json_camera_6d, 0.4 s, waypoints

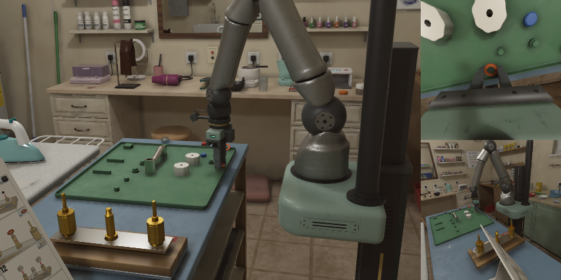R 31 73 1410, 3 95 32, 38 -30 87, 30. Base. Camera 538, -3 -95 -32
{"arm": {"position": [0.031, 0.073, 1.410], "rotation": [-0.924, -0.097, 0.369, 0.381, -0.304, 0.873], "gripper": 0.030}, "base": [0.000, 0.000, 0.000]}

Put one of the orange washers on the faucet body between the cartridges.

{"arm": {"position": [0.011, 0.058, 1.362], "rotation": [-0.922, -0.100, 0.374, 0.386, -0.300, 0.872], "gripper": 0.027}, "base": [0.000, 0.000, 0.000]}
